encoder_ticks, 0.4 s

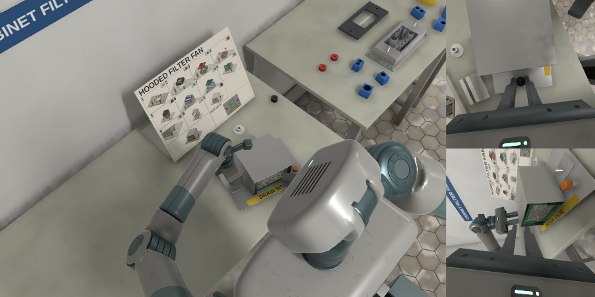R joints -58 35 9 122 -22 23 -34, 298 -314 121, 84 51 -19, -26 7 -96, 21. L joints 44 -8 -74 82 -132 88 -29, 443 -234 44, -7 -23 -97, -95 30 0, 24. Torso joints 922. Camera 16 247 1273, 37 -37 -85, -72 -70 -1
1390,2451,2146,3433,1796,2313,1662,21,2549,1962,1206,2978,542,3046,1713,24,922

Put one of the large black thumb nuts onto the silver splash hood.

1390,2451,2146,3433,1796,2313,1663,21,2550,1963,1204,2979,543,3046,1715,15,922
